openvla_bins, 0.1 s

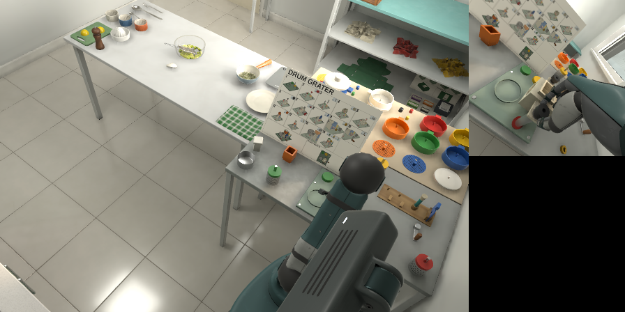R 414 186 1373, -7 62 78, 59 -60 54, 13, tips 8 25 124, 21 63 125, 6 44 74. Base. Camera 2150, 7 -63 -78

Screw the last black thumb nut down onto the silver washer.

128 128 128 128 128 128 0 129 128 128 128 128 128 128 128 128 128 128 128
